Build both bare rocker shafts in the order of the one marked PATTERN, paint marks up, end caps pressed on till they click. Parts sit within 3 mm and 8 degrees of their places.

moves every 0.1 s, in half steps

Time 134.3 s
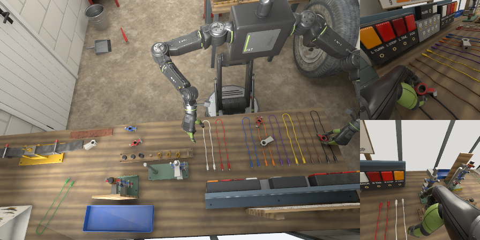C564 R499738341539589477449500414055t515499624i515595625m507543574r490540566l479539559e452693440 L677784343459589519543500590014t515473624i515433625m507456564r490459557l478459552e697714423

L494456503500490500500
L490434504500482500500m500499499r499499499l500499499
L482418507500474500500
L472406512499468501500
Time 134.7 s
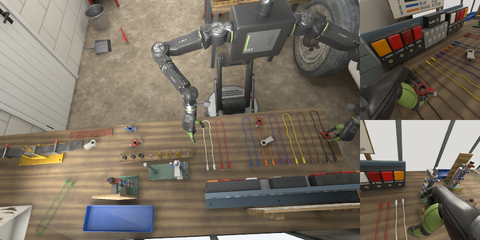C564 R499738341539589477449500414055t515499624i515595625m507543574r490540566l479539559e452693440 L674770344457589513528500596014t515473624i515433625m507455563r490458556l478458551e705705430

L463400512499466501500e534432545
L456400513500466503500
L452402515500464503500
L451404513501464501500
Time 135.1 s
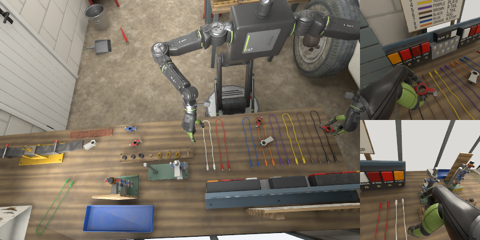C564 R499738341539589477449500414055t515499624i515595625m507543574r490540566l479539559e452693440 L665749346455589500502501600014t515473624i515433625m507455563r490458556l478458551e711691440

L451404513503464503500
L449406515503464503500
L453410516501466501500
L459418513500468500500
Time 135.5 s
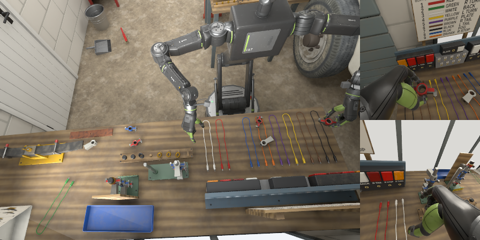C564 R498738341539589477449500414055t515499624i515595625m507543574r490540566l479539559e452693440 L655729349456589489475500597014t515473624i515433625m507455563r490458556l478458551e712683443

L466428512500472500500e490470485
L475444509501478501500e491472486
L486466506501486501500e494480492
L493484504e496494493
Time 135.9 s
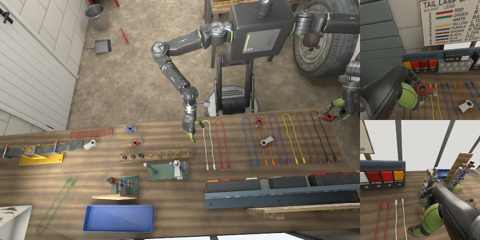C564 R498738341539589477449500414055t515499624i515595625m507543574r490540566l479539559e452692440 L650719350458589483461500592014t515473624i515433625m507455563r490458556l478458551e711678441

Le500498500
hold
hold
L501498501
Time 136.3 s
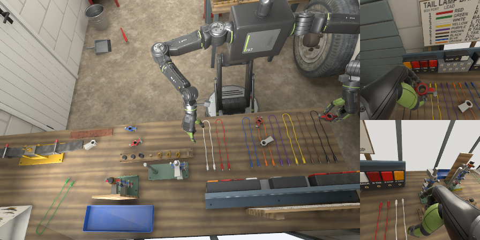C564 R499738341539589477449500414055t515499624i515595625m507543574r490540566l479539559e452693440 L650719350458589483461500592014t515473624i515433625m507455563r490458556l478458551e710678441

B500499500
B500495500
Lt503483495r500499500 B499489500
B499484500
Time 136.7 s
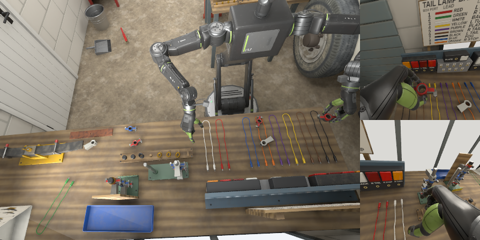C564 R496738341539589477449500414055t515499624i515595625m507543574r490540566l479539559e450693440 L648720349458589483462499592014t516473624i515432625m507455563r490457556l478458551e708678441

L493496504499500499500 B499479500
L494496503 B498473500
B498468500
B498464499
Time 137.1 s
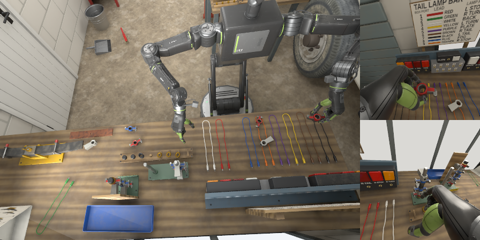C564 R483738341539589477449500414055t515499624i515595625m507543574r490540566l479539559e439693440 L635719350458589482462500592014t516473624i515432625m507455563r490457556l478458551e697678441

B497459499
B497455500
B497452500
B497448500
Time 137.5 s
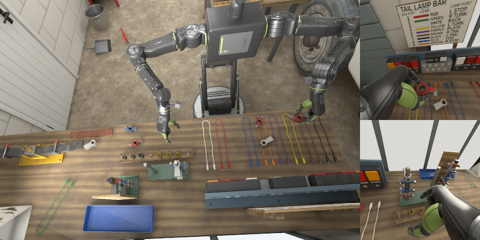C564 R463738341539589477449500414055t515499624i515595625m507543574r490540566l479539559e419693440 L614719350458589483462500592014t516473624i515432625m507455563r490457556l478458551e677678441

B496444499
B496441499
B496440499
B496437500
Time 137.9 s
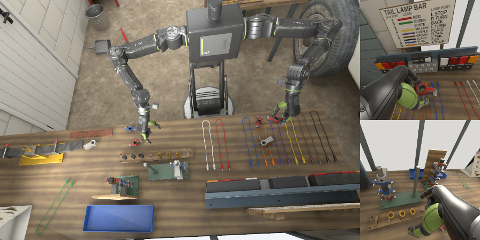C564 R436738342539589477449500414055t515499624i515595625m507543574r490540566l479539559e393693441 L588719350458589483462500592014t516473624i515432625m507455563r490457556l478458551e652678441

B496436500
B496436500
B496435499
B496435499
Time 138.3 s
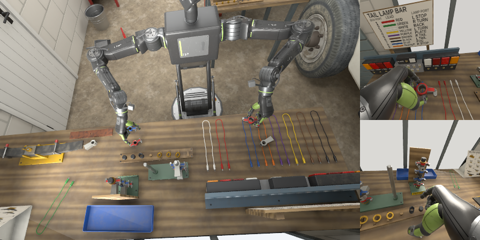C564 R407738342539589477449500414055t515499624i515595625m507543574r490540566l479539559e365693441 L559719350458589483462500593014t516473624i515432625m507455563r490457556l478458551e623678441

B496434499
B496435500
B496437500
B496438500
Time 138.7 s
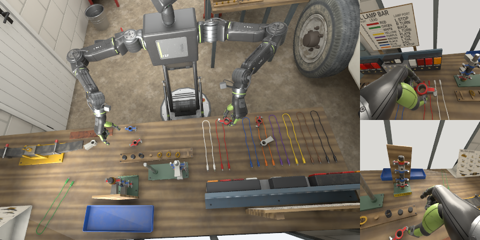C564 R378738342539589477449500414055t515499624i515595625m507543574r490540566l479539559e336693442 L530719350458589483462500593014t516473624i515432625m507455563r490457556l478458551e594678441

B496441499
B496444499
B497448500
B497450500
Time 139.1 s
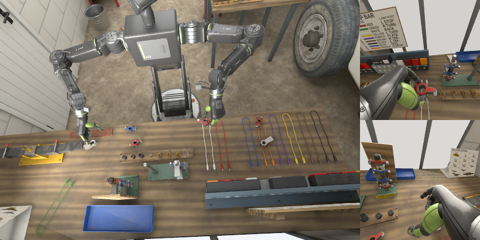C564 R353738343539589477449500414055t515499624i515595625m507543574r490540566l479539559e311693442 L505719350458589483462500593014t516473624i515432625m507455563r490457556l478458551e569678441

B497454500
B497458499
B498463499
B498467500
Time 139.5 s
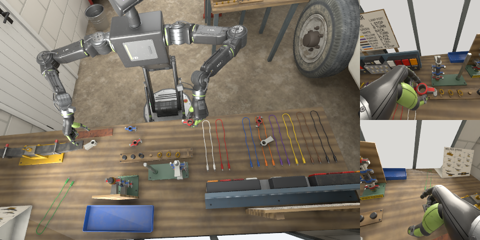C564 R335738343539589477448500414055t515499624i515595625m507543574r490540566l479539559e292693442 L487719350458589483462500593014t516473624i515432625m507455563r490457556l478458551e550678441

B498472500
B499477500
B499483500
B499488500
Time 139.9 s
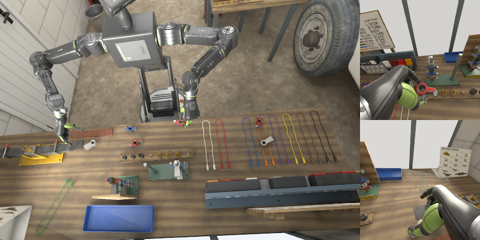C564 R326738343539589477448500414055t515499624i515595625m507543574r490540566l479539559e282693442 L478719350458589483462500593014t516473624i515432625m507455563r490457556l478458551e540678441

B500494500
hold
hold
hold
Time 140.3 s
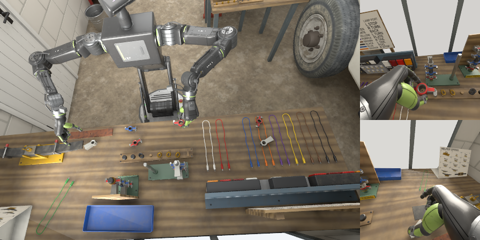C564 R326738343539589477449500414055t515499624i515595625m507543574r490540566l479539559e280693442 L477719350458589483462500593014t516473624i515432625m507455563r490457556l478458551e538678441

hold
hold
L497496486
L497498466
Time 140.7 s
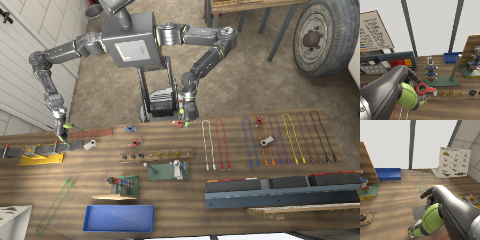C564 R325738343539589477448500414055t515499624i515595625m507543574r490540566l479539559e280693442 L477719348458589483463500593014t516473624i515433625m507455563r490457556l478458551e538677440

L495498442
L494498424
R501498501 L492496414
L492496414e454488435
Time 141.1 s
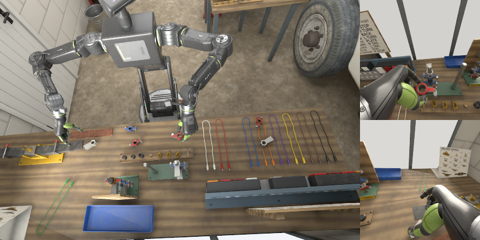C564 R325738343539589477448500414055t515499624i515595625m507543574r490540566l479539559e280693442 L475719330458589484463499593014t516473624i515432625m507455563r490457556l478458551e531676428

L492496422497498500500
L494494432
L495496445500498500500
L498496462
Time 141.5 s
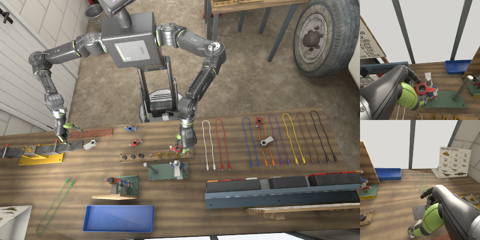C564 R325738343539589477448500414055t515499624i515595625m507543574r490540566l479539559e280693443 L473719316458589484462499592014t516473624i515432625m507455563r490457556l478458551e522675416

L501496482
hold
L503496503497498500500
hold
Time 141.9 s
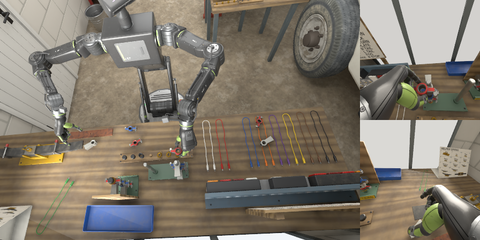C564 R325738343539589477448500414055t515499624i515595625m507543574r490540566l479539559e280693443 L474719314458589482461500592014t516473624i515432625m507455563r490457556l478458551e520676415

hold
hold
hold
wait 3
L491504475500496500500
